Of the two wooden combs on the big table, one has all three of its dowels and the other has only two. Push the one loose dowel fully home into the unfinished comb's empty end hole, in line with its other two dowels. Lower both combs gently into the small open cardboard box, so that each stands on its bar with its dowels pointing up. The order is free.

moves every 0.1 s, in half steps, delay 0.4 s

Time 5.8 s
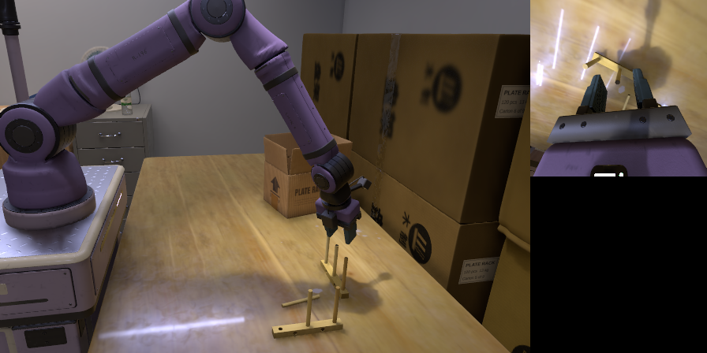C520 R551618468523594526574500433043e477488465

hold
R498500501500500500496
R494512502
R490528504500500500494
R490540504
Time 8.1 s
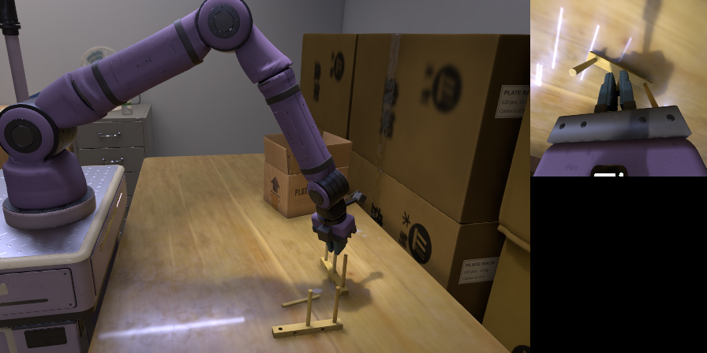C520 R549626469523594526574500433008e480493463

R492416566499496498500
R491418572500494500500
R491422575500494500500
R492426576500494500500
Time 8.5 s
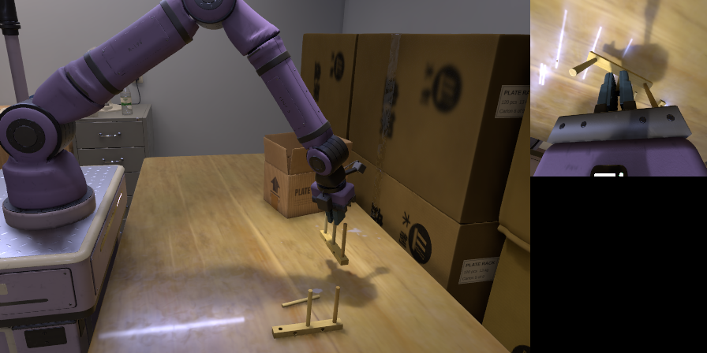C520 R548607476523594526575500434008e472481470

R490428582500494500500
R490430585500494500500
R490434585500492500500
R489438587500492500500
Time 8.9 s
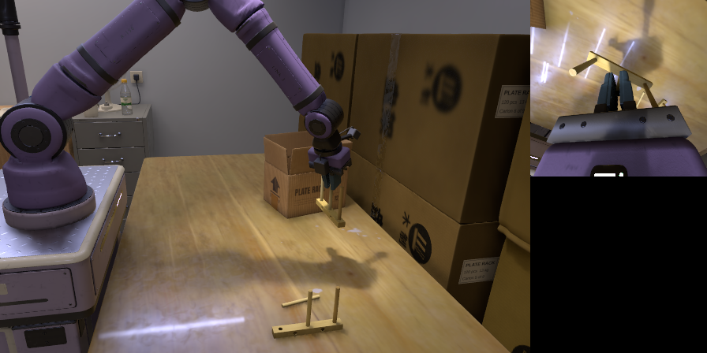C520 R547590492522594527577500437008e462471481

R489440587500494500500
R489444590500494500500
R488448593500494500500
R489452595500494500500
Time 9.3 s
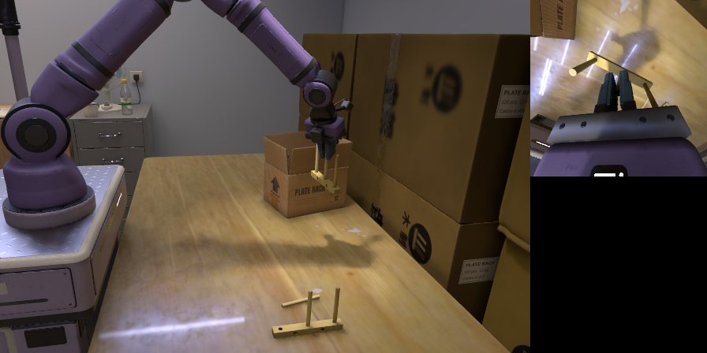C520 R546575511520594527581500441008e453466491

R488456597502494499500
R488460600502494499500
R486464601500494500500
R487470603500494500500
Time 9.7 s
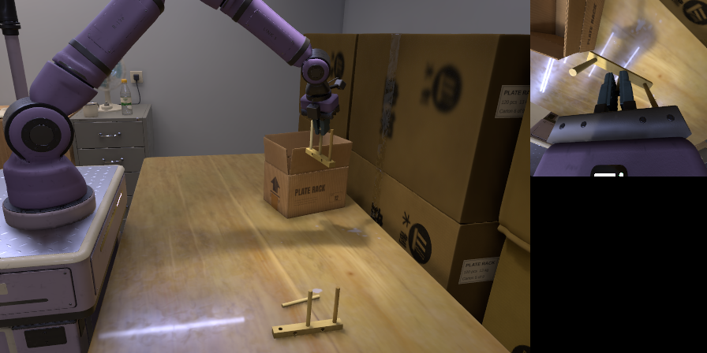C520 R544564531519594528583500444008e446464500

R489478602502492499500
R487484603502494499500
R486490604500494500500
R487498606
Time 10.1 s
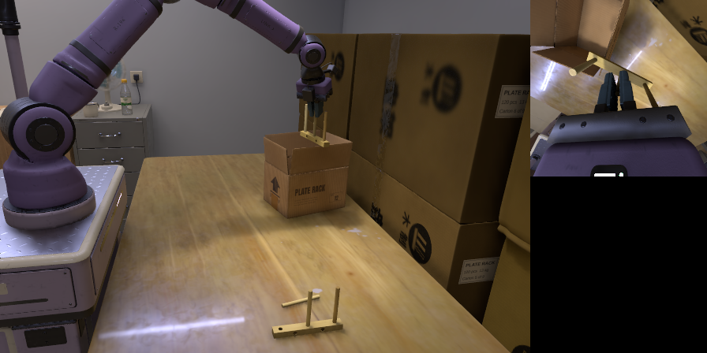C520 R541556553517594529586500448008e442466508

R488508597502496499500
R489516583
R493520559
R495520534
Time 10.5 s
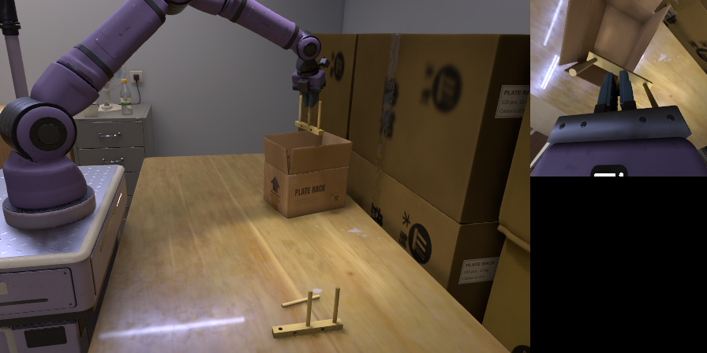C520 R539553576516594530588500452008e441472518

R497510514
hold
hold
hold
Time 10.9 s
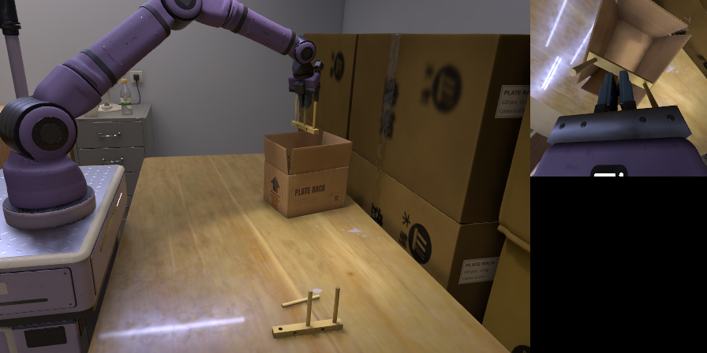C520 R538557592516594530589500454008e442481527

hold
hold
R500496496
R498496494
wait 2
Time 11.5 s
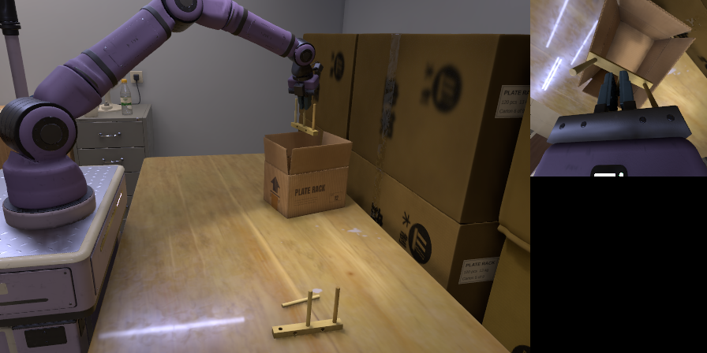C520 R538559594516594531589500454008e442482528

hold
R500516496
R502538492
R504564491
R502580492
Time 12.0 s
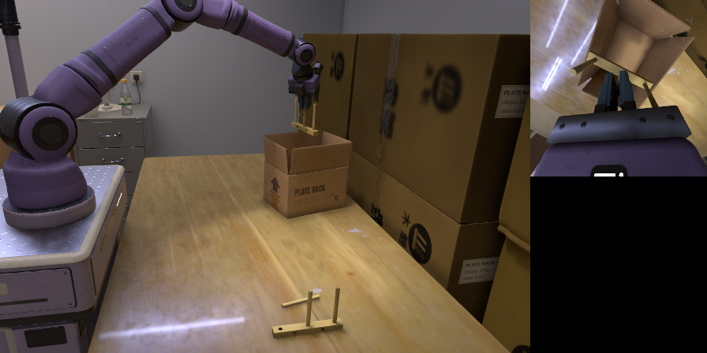C520 R538558593516594531589500453008e442482528

R501592494
R499594498
R499594498
R499594498
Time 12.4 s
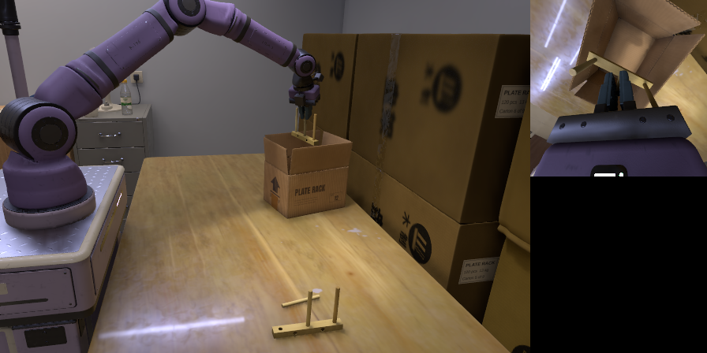C520 R539569592516594531589500454008e444484529

R499596498
R497594499
R497590499
R498588497
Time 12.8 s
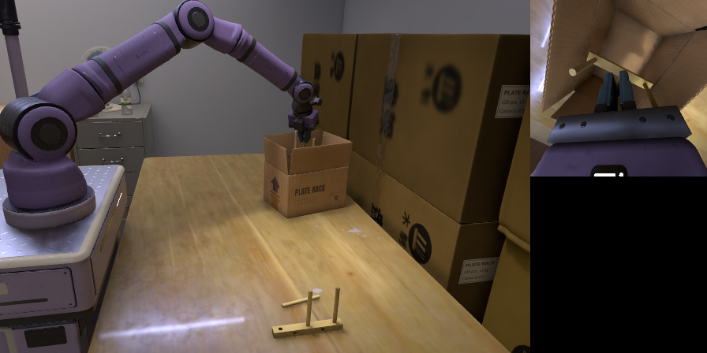C520 R539591591516594530589500454008e449493531

R498576497
R497560499
R500540500
R499526498
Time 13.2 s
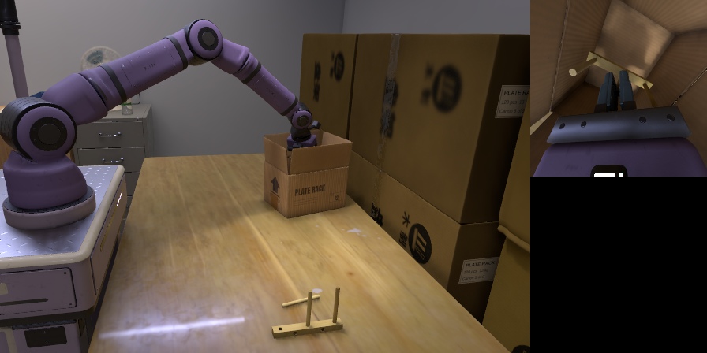C520 R539612591516594530589500454008e454504534

R497510499
R497502499
hold
hold
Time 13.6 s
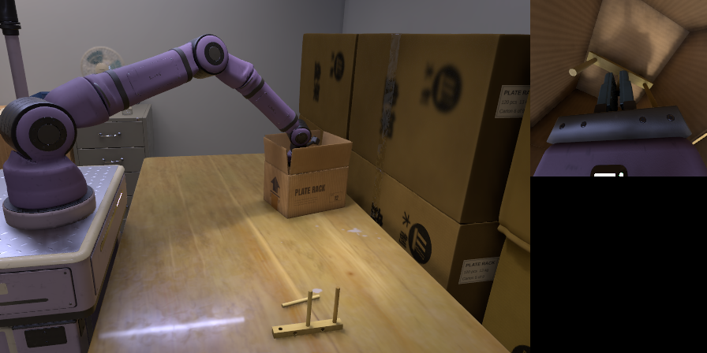C520 R539625591516594531589500454008e458514535

hold
hold
R498496501
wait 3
R497500499
R497504499
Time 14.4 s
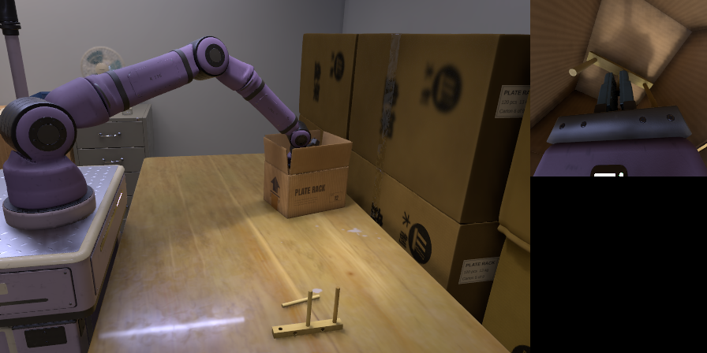C520 R539626591516594531589500454008e458515535

R499506498
R499504498
R499504498
R499504498
R499504498
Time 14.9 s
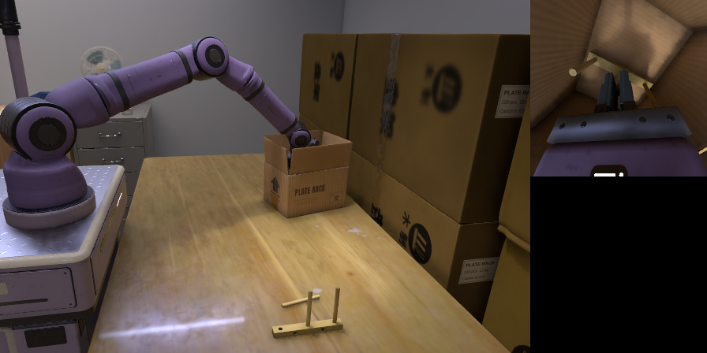C520 R539626592516594531589500454008e458515535

R499496498
hold
hold
R497498499
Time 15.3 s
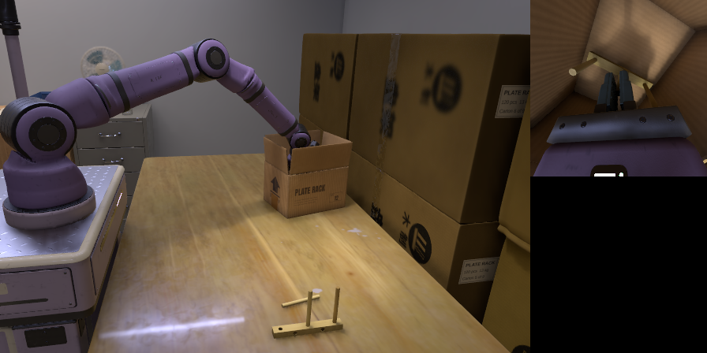C520 R539628591516594531589500454008e459517535

hold
hold
R500498500500500500516
hold
hold
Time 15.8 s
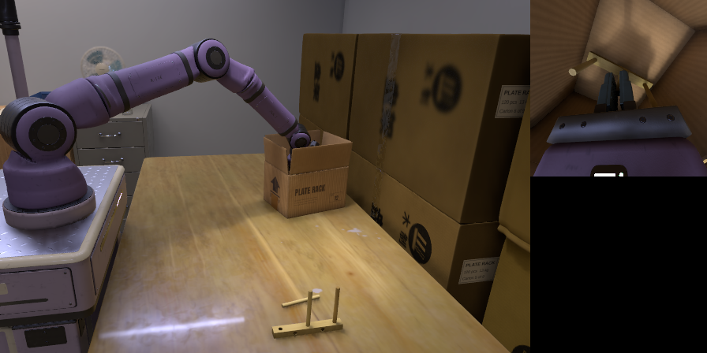C520 R539628591516594530589500454008e459516535

hold
hold
hold
R497476499
R497450499
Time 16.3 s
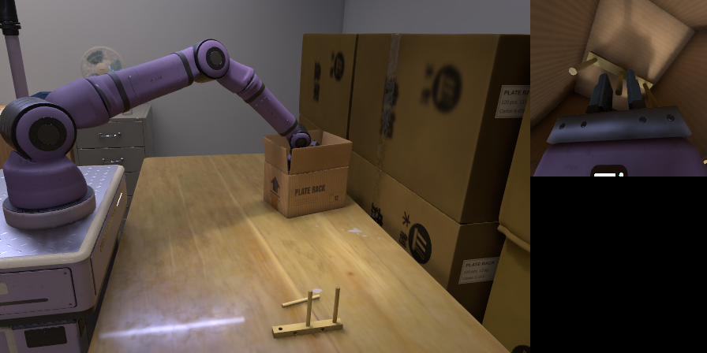C520 R539628592516594530589500454024e459517536

R497422499
R498408497
R499392498
R499388498
R497390492
R495396482501502502500
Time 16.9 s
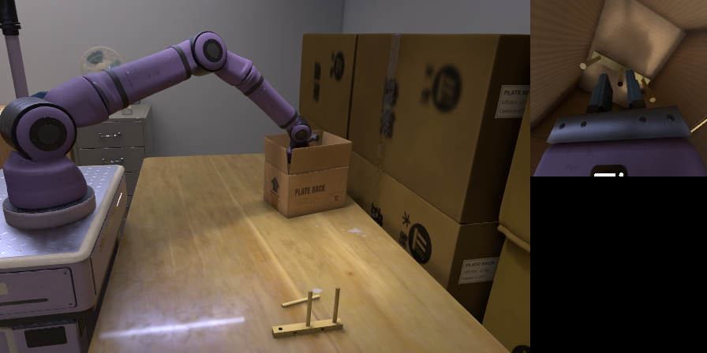C520 R539619592516594530589500454024e457510535

R493408455503504501500
R491428425506504501503
R490452407511506502500
R488470396513510501500
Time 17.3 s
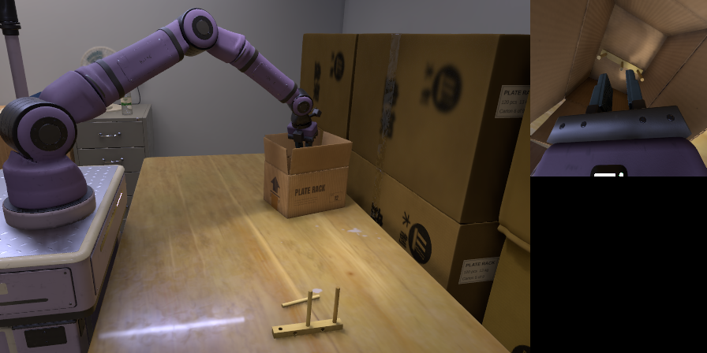C520 R539595591516594530588500453024e451496532

R486486393514512503500
R486496393517512504500
R488506392517512504500
R489510393514512503503
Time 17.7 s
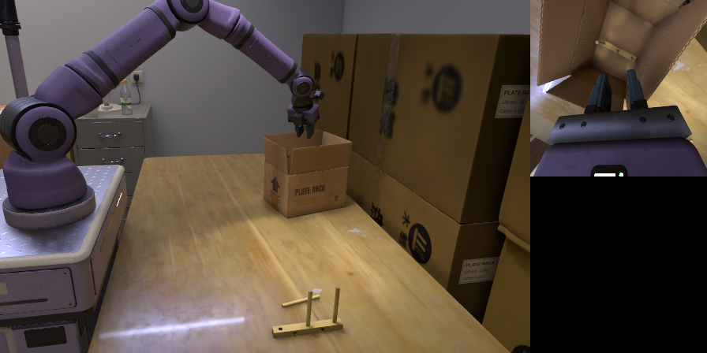C520 R537580577516592535587503450027e447480521

R488516392512514504500
R486522393512514504503
R488526396510512501500
R489532393507512500500
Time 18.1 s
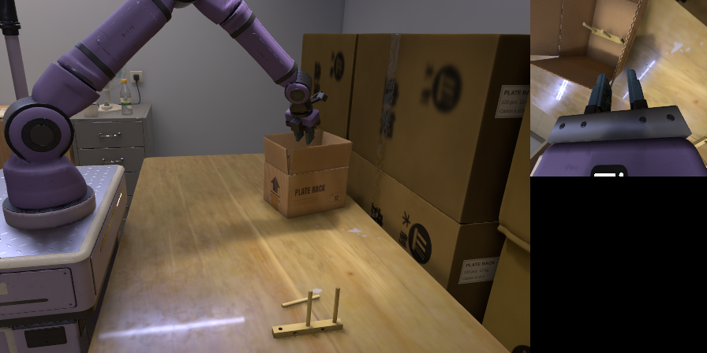C520 R534579554518588544582511443027e450468502

R488534399506514501500
R488536396504516502500
R489540398503514501500
R488544399501514497503
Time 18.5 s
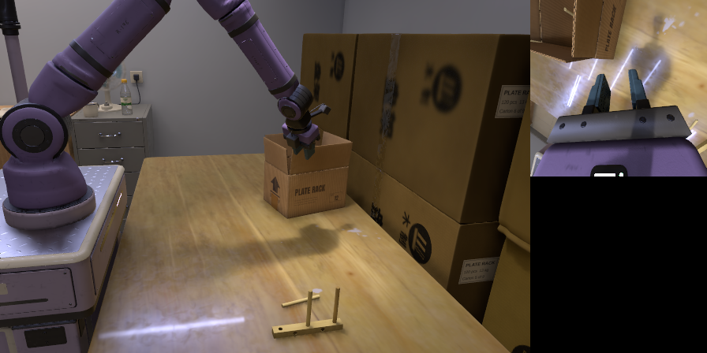C520 R532584530522584549575518436031e454464482

R489546400498516497500
R490548402495518496500
R490552402494518494500
R488554403492518495500e521524470
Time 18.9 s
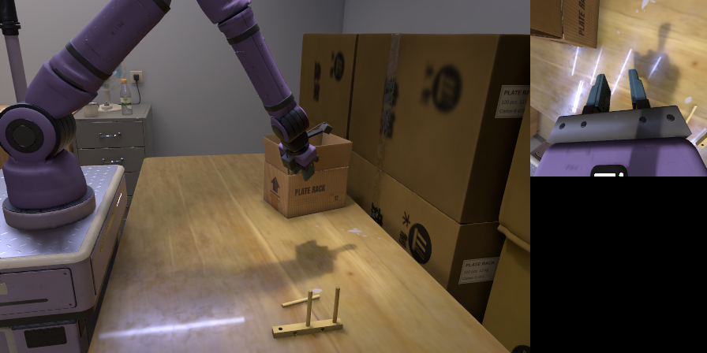C520 R530592507527583550568520429031e458465466

R489556405491518494500e523526502
R491558408490518492500
R493560410490518492500
R491566411489518490500
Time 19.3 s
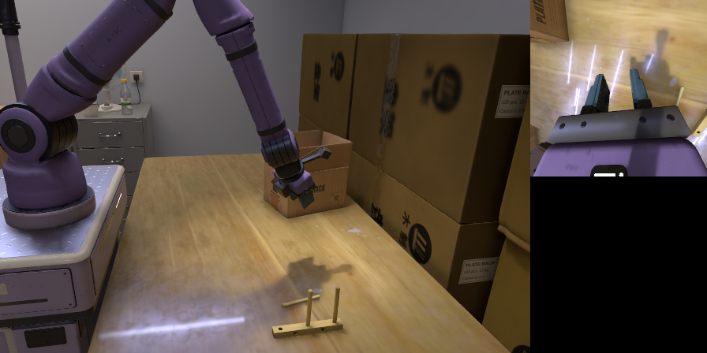C520 R527603485536583543558516421034e463469450

R492568413492516491500
R492572420493512493500
R492574432494508494500
R495570447495506496500
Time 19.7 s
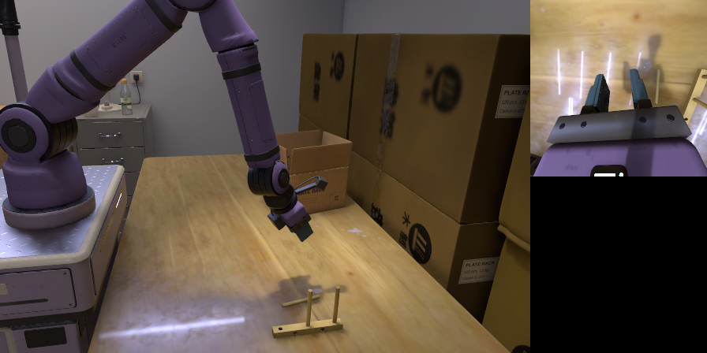C520 R526617465545583532548509412034e469476452

R495558463
R495540482
R497518495
hold
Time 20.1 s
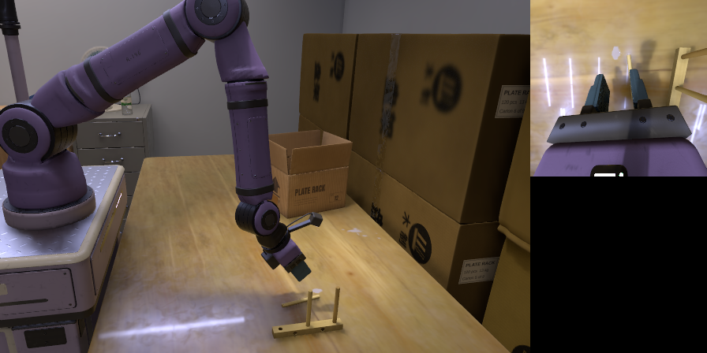C520 R524633447552582524539501408034e478490453

hold
hold
hold
R498498501
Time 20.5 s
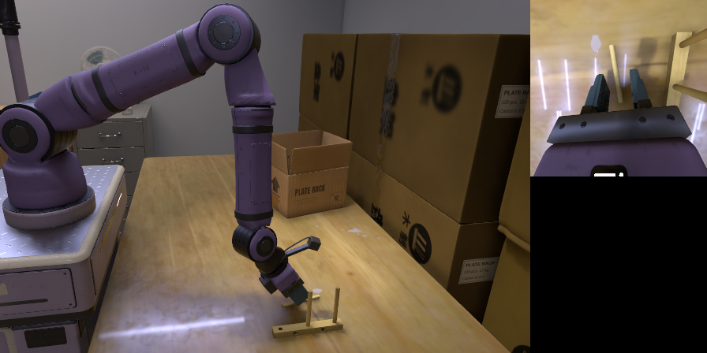C520 R524642442553582522538500408034e483500451

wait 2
R498500504500500500497
R499504506500498500500
R500508507500496500497
R499508506500496500500
R498508504500498500496
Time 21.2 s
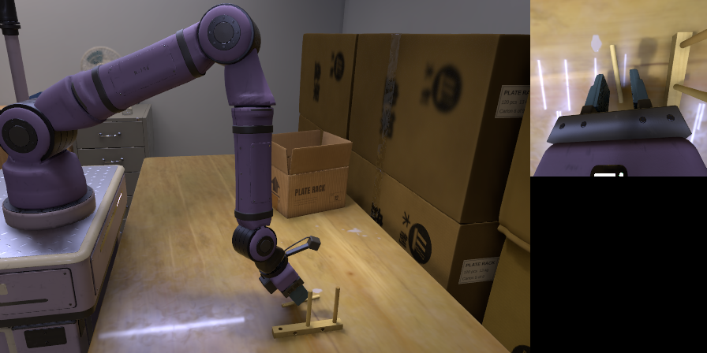C520 R523643442553582522538500407032e483500451

R499508503
R499508503
R498506501
R497506499
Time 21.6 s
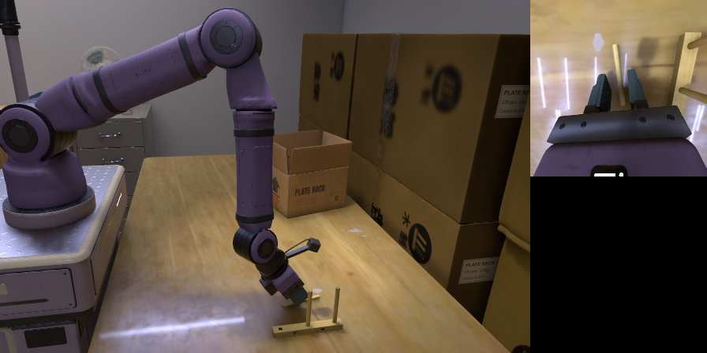C520 R524645443552582523540500408024e484501452

R497506499
R498504501
R498498501
hold
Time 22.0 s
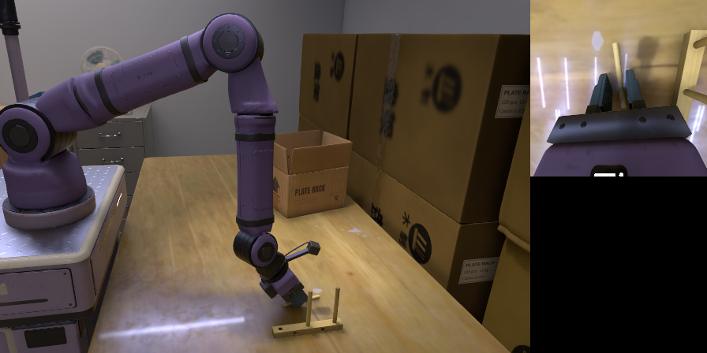C520 R524647444552582523540500408024e485504452

hold
hold
hold
hold
R498498501500500500476
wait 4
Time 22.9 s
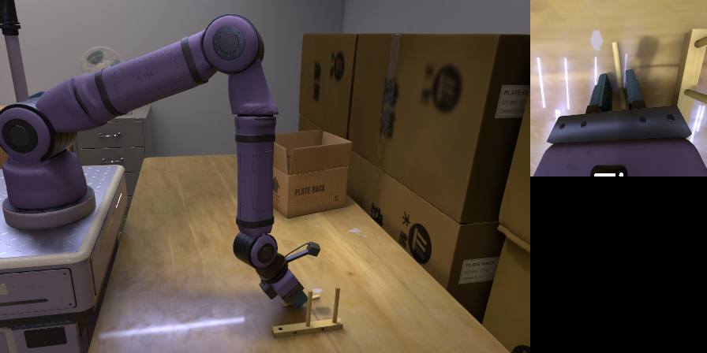C520 R524647444552582523540500408024e485504452

hold
R497478499497498499500
R496458498494496502500
R495458496486490509500
R494468494479482516500
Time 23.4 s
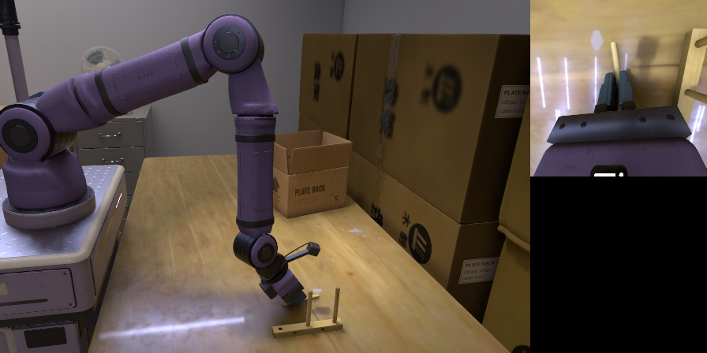C520 R524647444552582523540500408008e485504452

R493474493476480518500
R492478488475480516500
R491482489476480518500
R491484489476478518500
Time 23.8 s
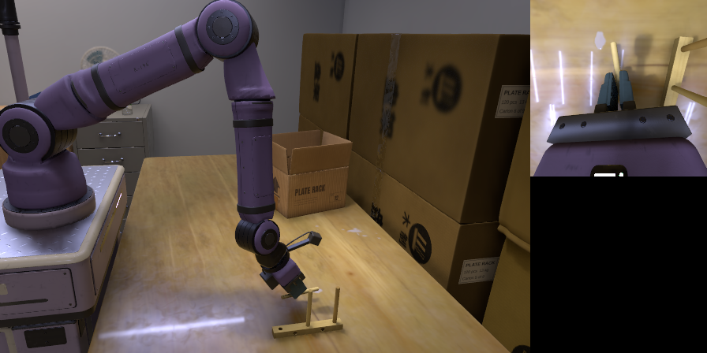C520 R523640443547586520546495411008e482497454

R492486491481482515500
R493490493488488510500
R494490494491490508500
R494492494491490508500e492492465
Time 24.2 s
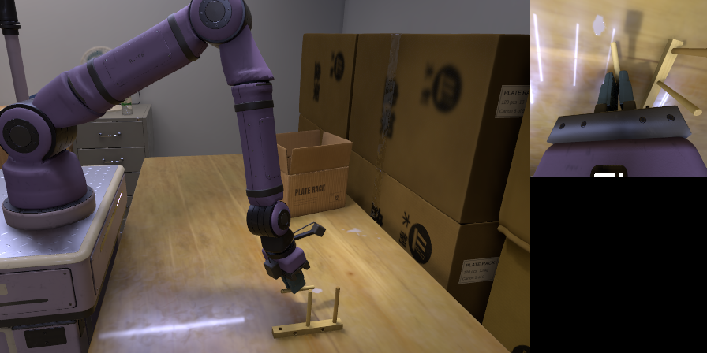C520 R521636440533594509560487421008e479491456

R496490493488488508500e498496520
R495490492485484510500e505502587
R492488491483482513500e508510621
R490486488481480515500e504518625
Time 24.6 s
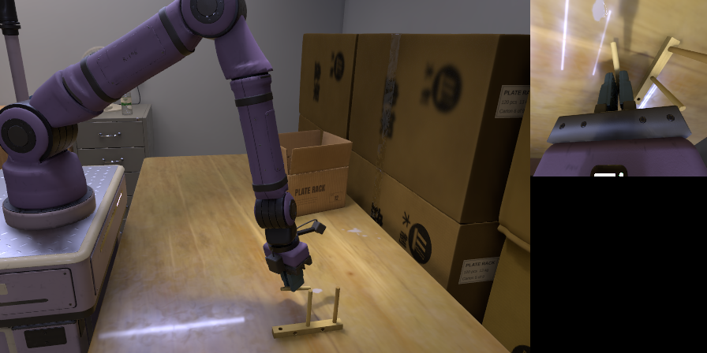C520 R520634439524597503569485429008e476487449

R489484483478476514500
R489482483475474513500
R491482482475474513500
R490486480475474513500
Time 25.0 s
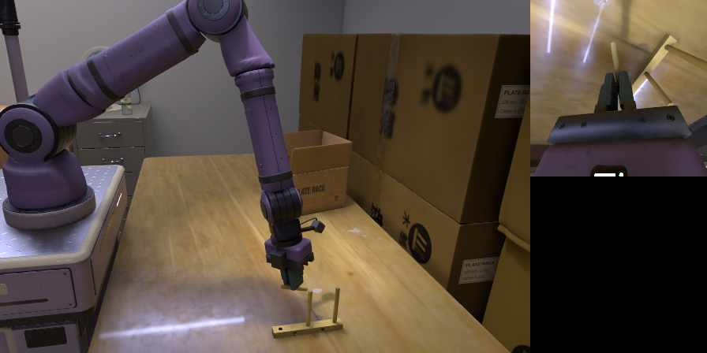C520 R519632436516599494579484440008e477487462

R490486480475474513500
R490486480476474511500
R492486479476474511500
R491488478475474509500
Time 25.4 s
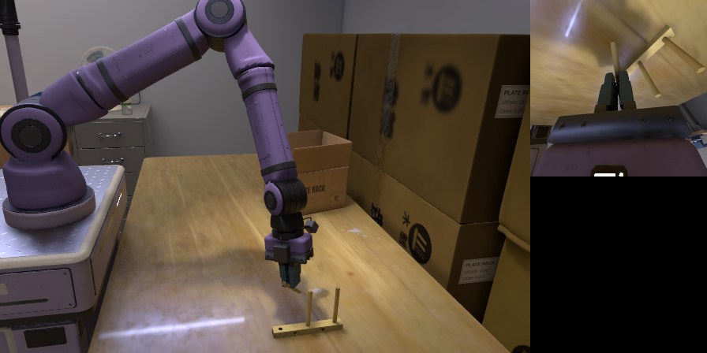C520 R518629432508598480590484460008e476492483

R491488478474474507500
R489488476475474509500
R491490478474474507500
R492490477474476507500
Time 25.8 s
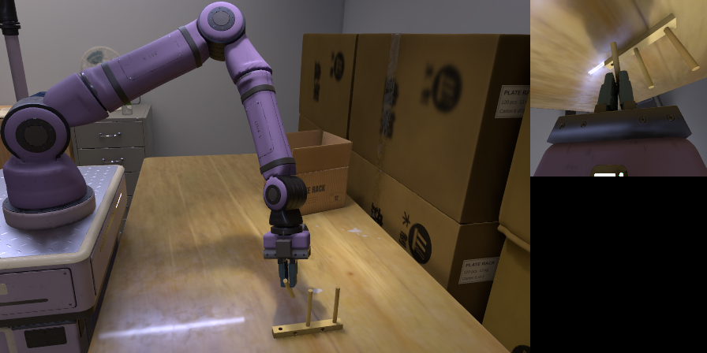C520 R516626428506593464597487482008e475497497

R492492477474476507500
R491498475474478507500
R488506474475480506500
R492516479483486504500
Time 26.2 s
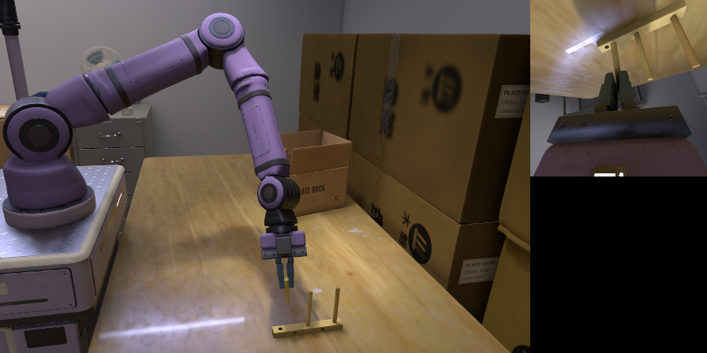C520 R514624422509585448600491504008e473503506

R494524487492494503500
R496516493
R497504499
hold
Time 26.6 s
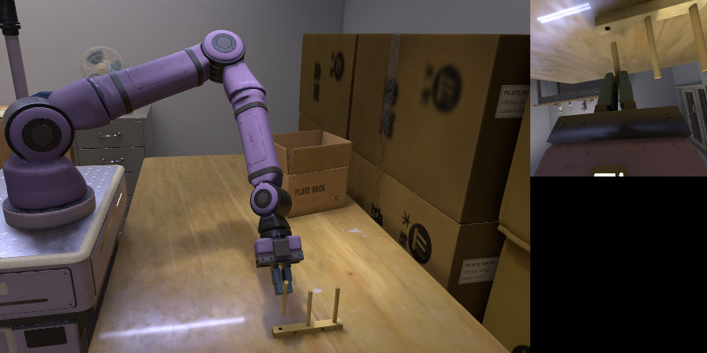C520 R512625417514575435598499521008e473512515

hold
hold
R497502499
R497506499
R497508499
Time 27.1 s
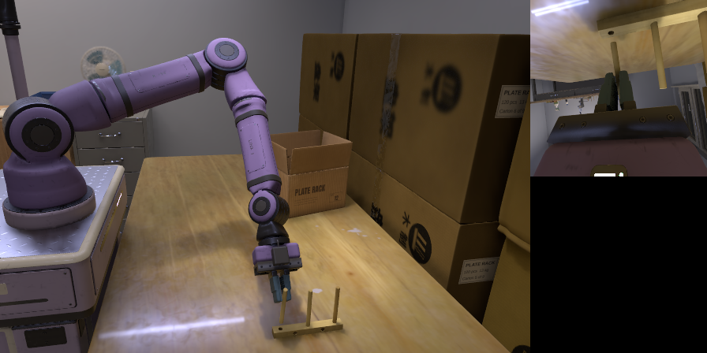C520 R512628416515574434598500522008e474517516

R497506502
R497506502
R497506499
R499506498
R499504498
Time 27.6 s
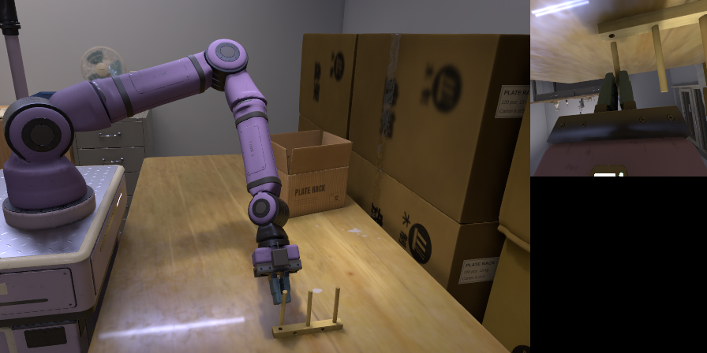C520 R512629415515574434598500522008e475518515

R497502499
hold
R498500501
R498502501
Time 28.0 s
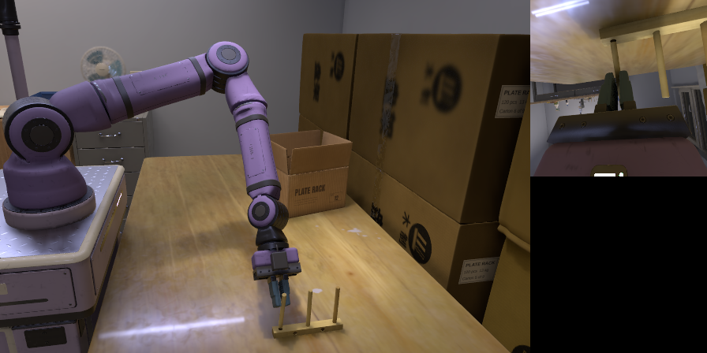C520 R512631416515574434598500522008e475519515

hold
R497498499
hold
hold
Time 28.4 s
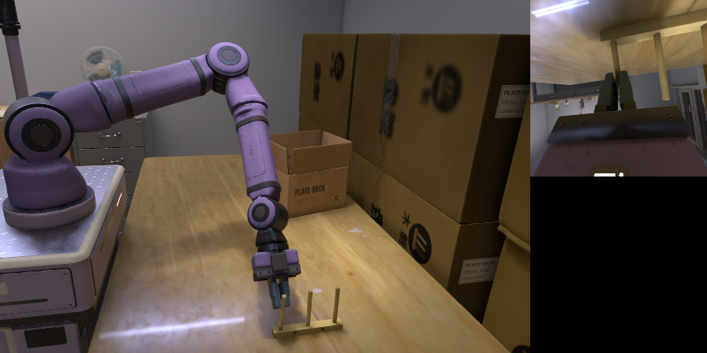C520 R512632416515574434598500522008e475520515

hold
hold
hold
R499498498
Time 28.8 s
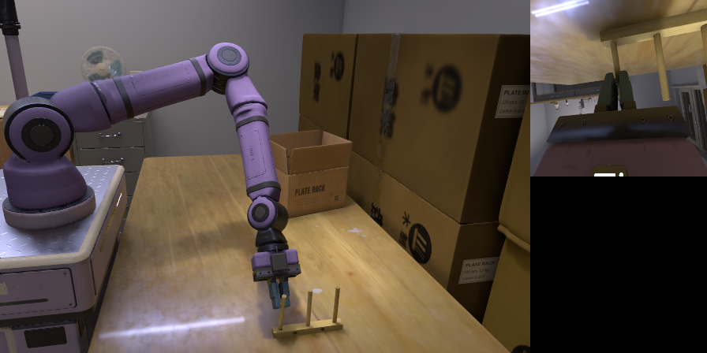C520 R512632416515574434598500522008e475520515

R501498497
R501498497497498499500
R499498498494500499500
R497500502489500498500
R495502508483500496500
R495502510481500496500
R496502509481500496500
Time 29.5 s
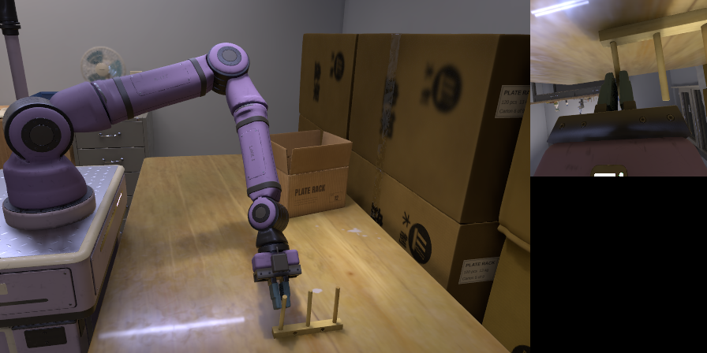C520 R512632415515573433597500522008e475520515

R495502508485500495500
R497502507489500498500
R498502504494500499500
hold
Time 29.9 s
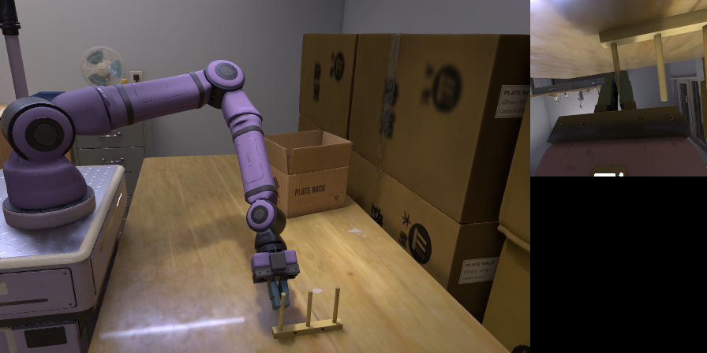C520 R511632416517565426597501522008e470534528

hold
R498504501
R498508501
R498512501
